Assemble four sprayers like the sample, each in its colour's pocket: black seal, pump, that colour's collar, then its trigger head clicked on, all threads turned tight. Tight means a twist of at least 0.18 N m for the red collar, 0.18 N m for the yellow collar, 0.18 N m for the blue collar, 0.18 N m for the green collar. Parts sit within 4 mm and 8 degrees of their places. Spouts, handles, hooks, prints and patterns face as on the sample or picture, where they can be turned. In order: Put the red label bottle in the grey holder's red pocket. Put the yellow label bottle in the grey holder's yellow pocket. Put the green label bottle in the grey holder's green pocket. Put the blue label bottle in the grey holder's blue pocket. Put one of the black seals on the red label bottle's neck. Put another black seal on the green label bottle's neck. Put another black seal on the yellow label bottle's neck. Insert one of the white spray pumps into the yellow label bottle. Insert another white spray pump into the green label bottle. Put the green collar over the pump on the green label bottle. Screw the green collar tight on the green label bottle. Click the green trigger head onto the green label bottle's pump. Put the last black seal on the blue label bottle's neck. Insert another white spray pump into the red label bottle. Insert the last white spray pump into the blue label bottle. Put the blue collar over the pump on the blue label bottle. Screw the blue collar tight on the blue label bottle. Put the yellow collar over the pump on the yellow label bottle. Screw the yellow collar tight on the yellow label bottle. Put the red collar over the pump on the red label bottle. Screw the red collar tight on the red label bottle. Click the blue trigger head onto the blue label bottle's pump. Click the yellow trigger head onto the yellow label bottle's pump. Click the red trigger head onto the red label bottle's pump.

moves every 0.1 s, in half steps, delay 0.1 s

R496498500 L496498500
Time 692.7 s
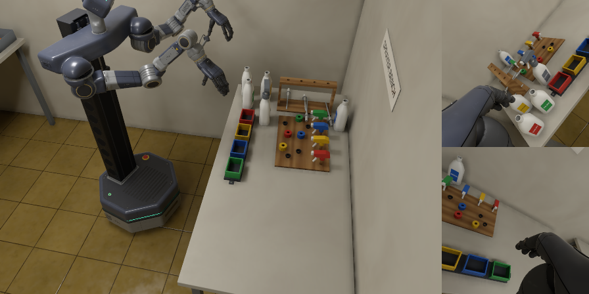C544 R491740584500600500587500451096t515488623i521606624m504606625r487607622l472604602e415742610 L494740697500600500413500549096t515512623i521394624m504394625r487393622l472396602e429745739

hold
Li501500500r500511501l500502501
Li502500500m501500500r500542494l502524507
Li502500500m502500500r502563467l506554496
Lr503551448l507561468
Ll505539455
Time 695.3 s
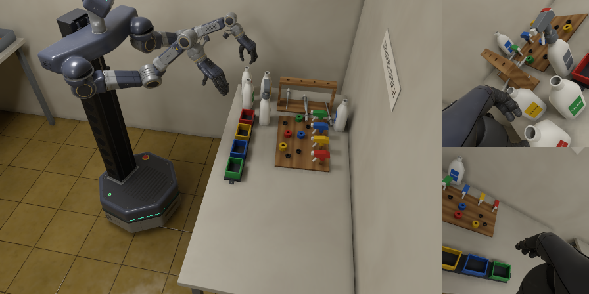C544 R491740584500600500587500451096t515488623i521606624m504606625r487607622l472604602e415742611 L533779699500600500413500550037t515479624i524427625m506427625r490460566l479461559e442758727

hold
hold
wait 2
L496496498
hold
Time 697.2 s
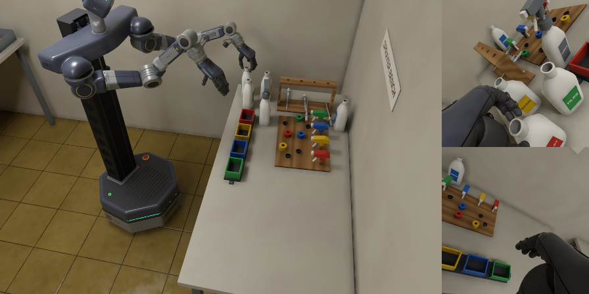C544 R491740584500600500587500451096t515488623i521606624m504606625r487607622l472604602e415742610 L532791699500600500413500550038t515480624i524427625m506427625r490460566l479461560e439766725

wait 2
Lt500499500i500501500m500501500
Lt500490500i500509500m500509500
Lt500497500i500501500m500501500
Lt501492499i500503499m500503499r500500499l500499498
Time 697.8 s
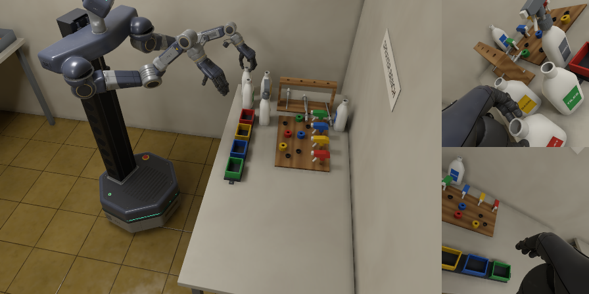C544 R491740584500600500587500451096t515488623i521606624m504606625r487607622l472604602e415742610 L533791699500600500413500549028t515475625i524431626m506432625r490460566l479461560e439766725

Lt500495500i500506500m500505500r500500501l500499500
Lt500496500i500504500m500505500r500500501
Lt500497500i500504500m500504500l500500501
Lt500498499i500501499m500500499
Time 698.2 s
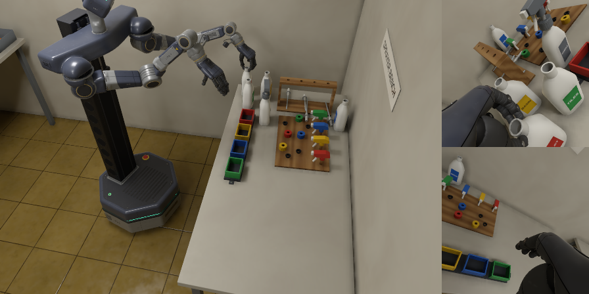C544 R491740584500600500587500451096t515488623i521606624m504606625r487607622l472604602e415742610 L533791699500600500413500549022t515472625i524435626m506435626r490460566l479460560e439766725

Lt500493498i499503499m500502499r500500498l500500498
Lt501489497i499504499m500504498r500500497
Lt501489497i499505499m500505498l501500497
Lr500500497
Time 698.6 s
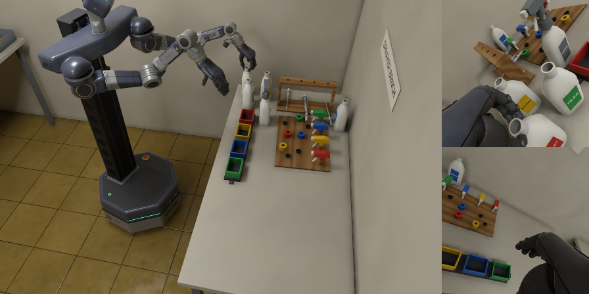C544 R491740584500600500587500451096t515488623i521606624m504606625r487607622l472604602e415742610 L533791699500600500413500549020t515470624i524435625m506435625r490460564l479460558e439766725

Li499506499r500500497l501499498
Lr500500497l501500498
Lr500500497l500500498
hold
L496492500r500500497l500500498
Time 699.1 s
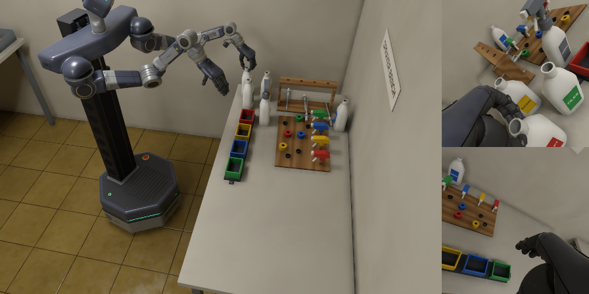C544 R491740584500600500587500451096t515488623i521606624m504606625r487607622l472604602e415742610 L533791699500600500413500549019t515470624i524435626m506435625r490460561l479460555e439766725

L496482500
L498470500r499499498l500499498e510480507
L498460498e509476509
L496452500e512474507
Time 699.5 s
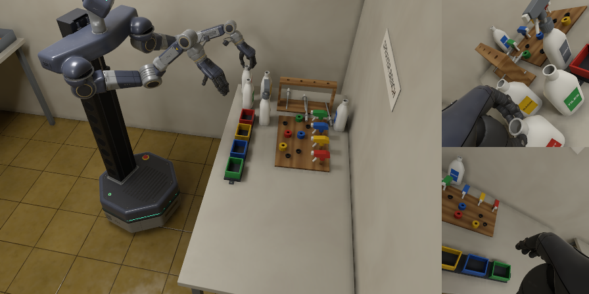C544 R491740584500600500587500451096t515488623i521606624m504606625r487607622l472604602e415742610 L533788699500600500413500550019t515470624i524435626m506435625r490460558l479460553e439764726

L496442498r500499499l500499499
L498432498
L498426498
L496416494r500498499
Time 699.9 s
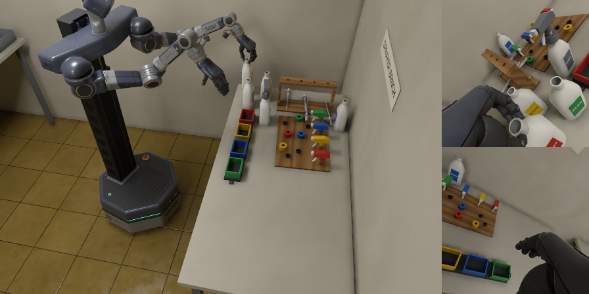C544 R491740584500600500587500451096t515488623i521606624m504606625r487607622l472604602e415742610 L532778699500600500413500549020t515470624i524435626m506435625r490459557l478459552e442757727

L497408488e524442502
L500402478e528436496
L498398468e535434486
L499404450e533438480
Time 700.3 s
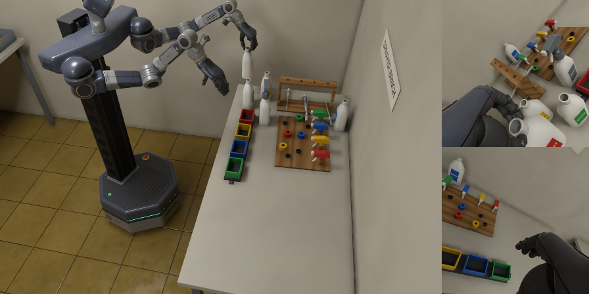C544 R491740584500600500587500451096t515488623i521606624m504606625r487607622l472604602e415742610 L533757697500600500413500549019t515470624i524435626m506435625r490457556l478458551e447745727

L501418432
L502438416500496500500
L503458402500490500500
L503480396500484500500
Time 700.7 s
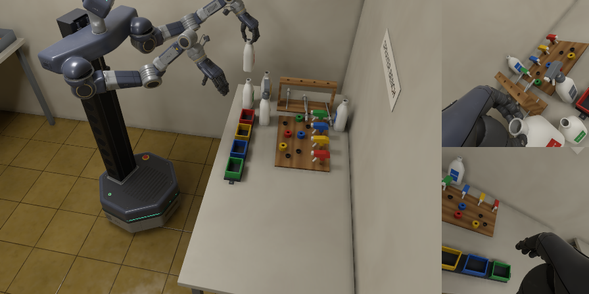C544 R491740584500600500587500451096t515488623i521606624m504606625r487607622l472604602e415742610 L533740685500600500413500549019t515470624i524435626m506435625r490457556l478458551e455733722

L501498394500480500500e529484460
L499514394500482498500
L495528397500486498500
L488548409
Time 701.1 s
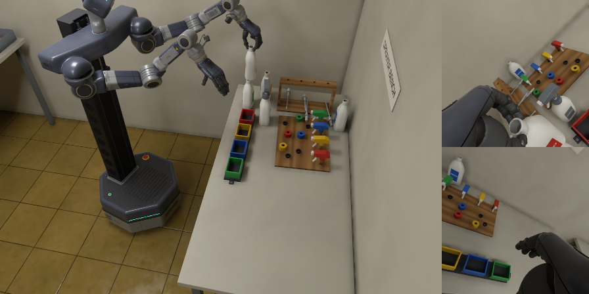C544 R491740583500600500587500451096t515488623i521606624m504606625r487607622l472604602e415742611 L535738659500600501407500537019t515470624i524435626m506435625r490457556l478458551e462730712

L483566421498502500500
L480580434498510500500e505548484
L482586447500516500500e499550492
L487582461500520500500e496548494
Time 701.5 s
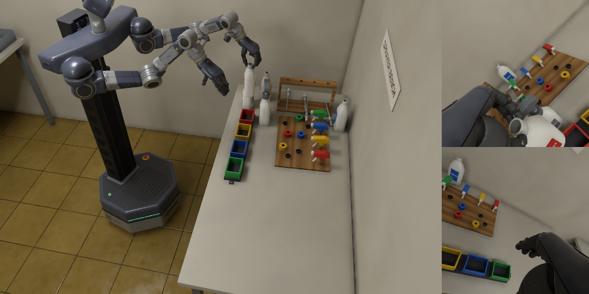C544 R491740583500600500587500451096t515488623i521606624m504606625r487607622l472604602e415742611 L533752641500600500407500537019t515470624i524435626m506435625r490457556l478458551e466737706

L490576473500522500500
L493562485500522500500
L496546494498518498500
L496526500498510498500
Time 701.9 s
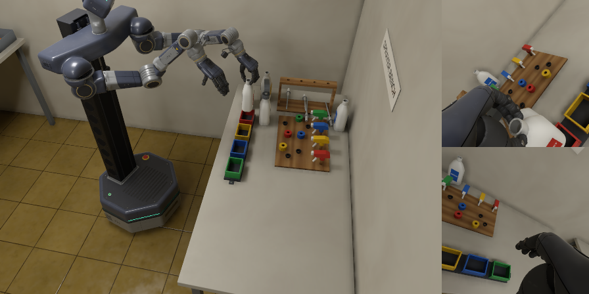C544 R491740584500600500587500451096t515488623i521606624m504606625r487607622l472604602e415742611 L531769635500600500414500551019t515470624i524435626m506435625r490457556l478458551e464748705

L496508500500504500500
hold
hold
L498500500
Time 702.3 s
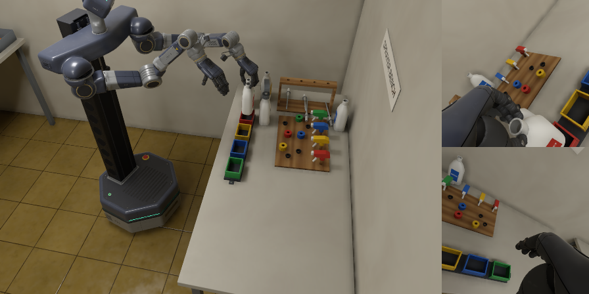C544 R491740584500600500587500451096t515488623i521606624m504606625r487607622l472604602e415742611 L531773634500600500417500555019t515470624i524435626m506435625r490457556l478458551e463751706

L496510502496496500500
L496522504492494501500
L496528502
L496526500
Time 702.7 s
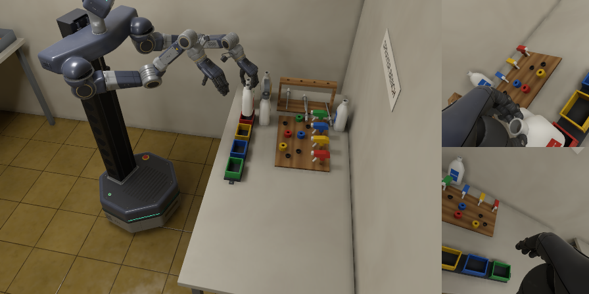C544 R491740584500600500587500451096t515488623i521606624m504606625r487607622l472604602e415742611 L531776635499600497415501553019t515470624i524435626m506435625r490457556l478458551e462753706

L496530498
L498532500e494512502
L498532500
L496528500
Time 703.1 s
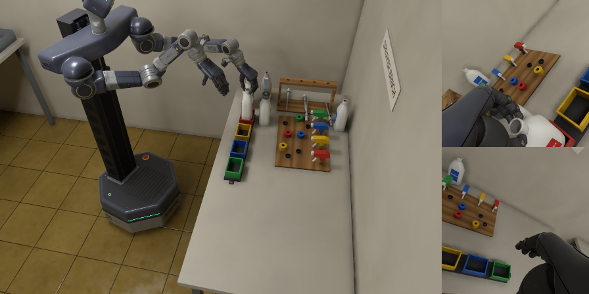C544 R491740584500600500587500451096t515488623i521606624m504606625r487607622l472604602e415742611 L530782634499600496415501553019t515470624i524435626m506435625r490457556l478458551e460757707

L496520500
L496512500
hold
hold
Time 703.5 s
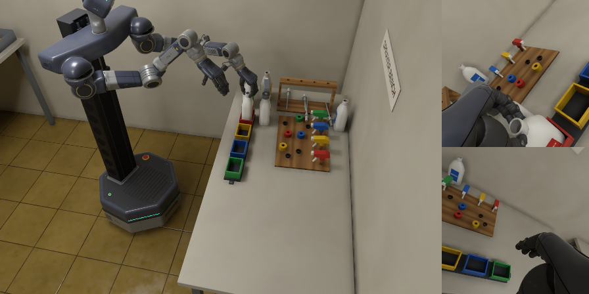C544 R491740584500600500587500451096t515488623i521606624m504606625r487607622l472604602e415742611 L531788635499600496415501553019t515470624i524435626m506435625r490457556l478458551e459760707

L498498498
hold
Lt501493498i499505498m500503499
L496498500t500498500i500502500m500501500
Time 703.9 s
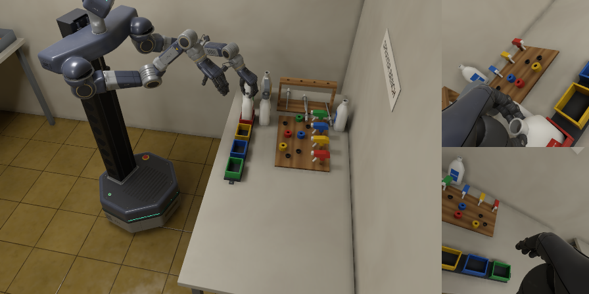C544 R491740584500600500587500451096t515488623i521606624m504606625r487607622l472604602e415742611 L531789635499600496415501553019t515470624i524435626m506435625r490457556l478458551e459760707

L496500500t500501500i500499500m500499500
Lt500502500i500497500m500498500
R496496498 L498496500t500503500i500496500m500496500
R496486498498504498500 L498484500t500504500i500496500m500496500
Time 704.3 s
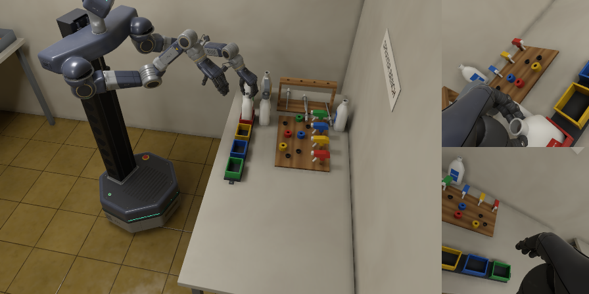C544 R491740584500600500587500451096t515488623i521606624m504606625r487607622l472604602e415742611 L530789635499600496415502553024t515472624i524433626m506433625r490457556l478458551e459760707

R494472498494508498500 L498472500t500506500i500494500m500495500r500502504l501502502
R486458495492512497500 L495464508t500506500l500501503
R480448493490516495500 L497462520r500502507l500502506
R469442486488520495500 L497468542m500499500r500500504
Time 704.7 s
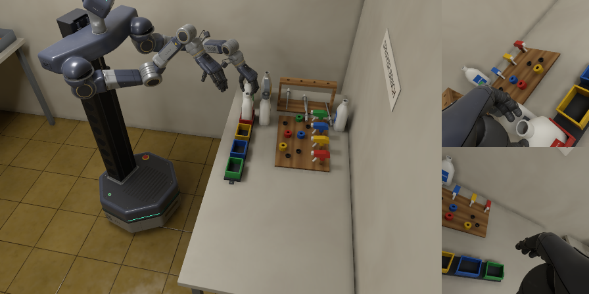C544 R490733582501600495583496444096t515488623i521606624m504606625r487607622l472604602e416740610 L531783636499600496415502553036t515478624i524427626m506428625r490459559l478460554e459758707

R455438479486522495500 L496480562r500500504l500500503e482492535
R440440470482526495500e500488504 L499488578500508500500l501500502
R427444461480528495500e493490520 L504492586502516500500r500500502
R417452456480530495500e484496535 L522494586502516500500r500500502
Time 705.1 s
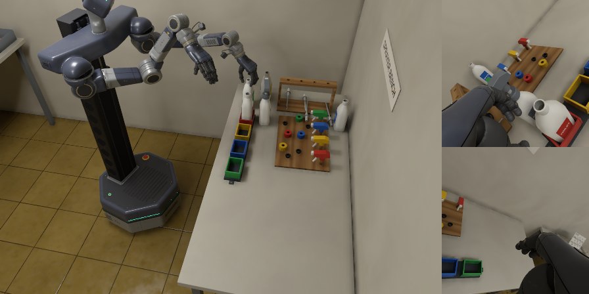C544 R480720577504598483571485431096t515488623i521606624m504606625r487607622l472604602e416736611 L531779651499600496418501557037t515479624i524426626m506427625r490459564l478461558e455756714

R411460452480530495500e479500541 L540496583502512500500l500500501
R409468448478530494500e477504541 L557496576502506498500r500501501
R409474448478532496500e487514521 L567496569
R407480447478532496500e491526509 L568496563502494498500
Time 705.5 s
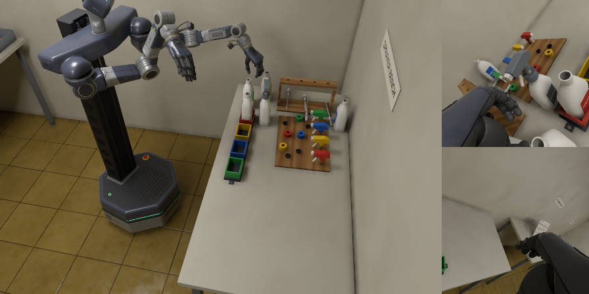C544 R461711565503595468553471420096t515488623i521606624m504606625r487607622l472604602e411736620 L541779669499600497422501563037t515479624i524426626m506427625r490460566l479461559e454754717

R408486445478532494500e491530507 L564496559504488498500
R408496443478532494500e494542498 L557496552504486498500
R408508441478532496500 L547498545502484498500
R412522438478532496500 L536500535502484498500
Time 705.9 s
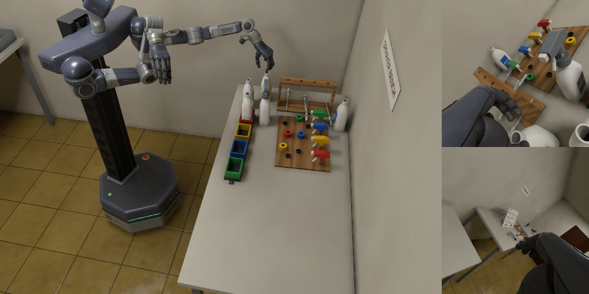C544 R441709553498588453531456416096t515488623i521606624m504606625r487607622l472604602e409743621 L555778682499600499417500556037t515479624i524426626m506427625r490460566l479461559e460746712

R418536438478532494500 L526502524502486498500
R424548439480532495500 L511500511
R428554439480532495500e479588458
R430558439480532495500e469590458 L496496500
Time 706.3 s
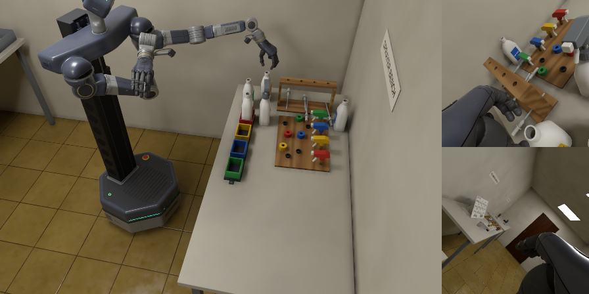C544 R424717539489580441508442419096t515488623i521606624m504606625r487607622l472604602e408760613 L560779686500600500413500549037t515479624i524426626m506427625r490460566l479461559e463744709

R432558441478530494500
R432556441480530495500
R434554443480530495500
R441548450482528495500
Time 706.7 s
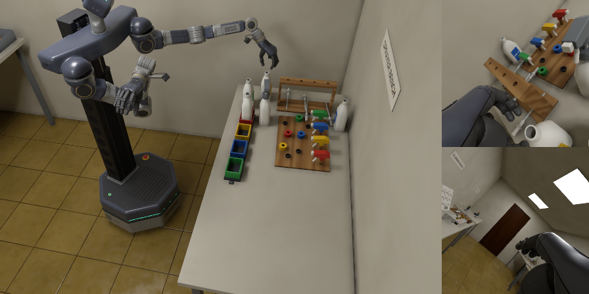C544 R409730526478571433487430429096t515488623i521606624m504606625r487607622l472604602e400779602 L560779686500600500413500549037t515479624i524426626m506427625r490460566l479461559e463744709

R449540456486522495500
R458530465490516497500 L498498500
R470520476492512497500
R483510487496508498500
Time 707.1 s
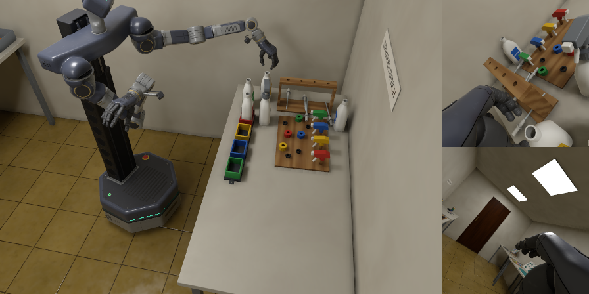C544 R399737517469565430475424440096t515488623i521606624m504606625r487607622l472604602e390791594 L560779686500600500413500549037t515479624i524426626m506427625r490460566l479461559e463744709

hold
hold
hold
hold
hold
